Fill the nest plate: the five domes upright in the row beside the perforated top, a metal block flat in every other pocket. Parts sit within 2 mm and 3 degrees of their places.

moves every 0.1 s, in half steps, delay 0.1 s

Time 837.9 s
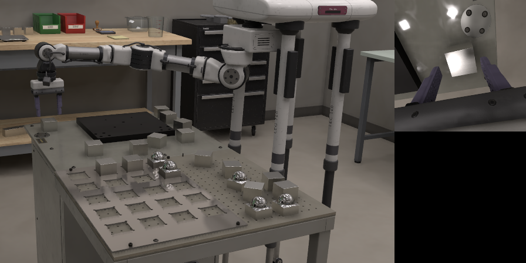C517 R369636752500600499411500455066e452587786

hold
R500502502
R498512502
R498524502
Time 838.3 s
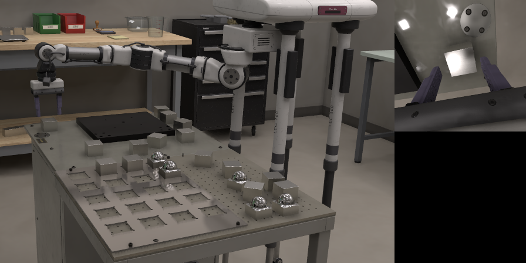C517 R369637752500600499411500455066e452587787

R498538500498500500500
R498544500
R500538500
R500524500500500500475
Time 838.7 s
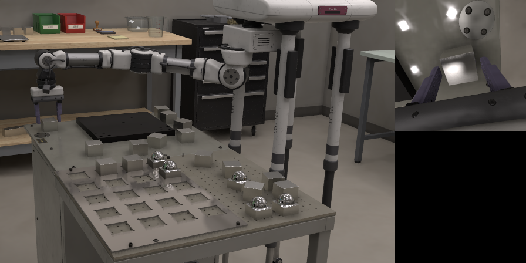C517 R368646752500600499411500455066e451591787

R500512500
R500508500
hold
hold
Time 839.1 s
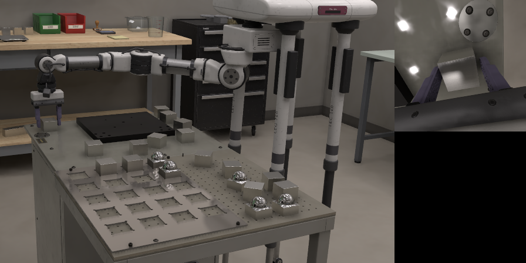C517 R368647752500600499411499455051e451592788

hold
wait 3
R500478498
R503456490
R511434469502500502500
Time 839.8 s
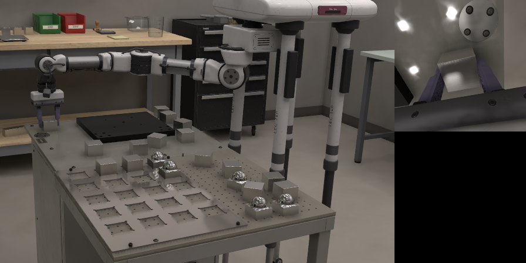C517 R368645752500600499411500455051e451590787

R522428448502500504500
R532438425501500506500
R540454408501500506500
R545472396504500504500
